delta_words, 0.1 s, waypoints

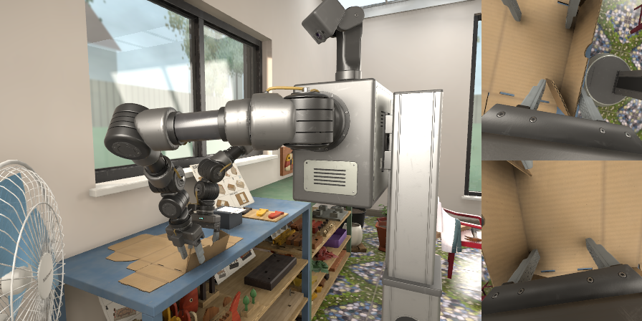R -147 430 1144, -8 98 -18, -92 0 40, 90. L -160 406 998, 19 93 32, 86 0 -51, 60. Base. Camera 447, 0 10 100, 100 1 0

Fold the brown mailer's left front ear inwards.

R right 1 down 11 near 1 tipaway 0 open 1 L left 4 up 13 near 4 tipaway 0 B500500500
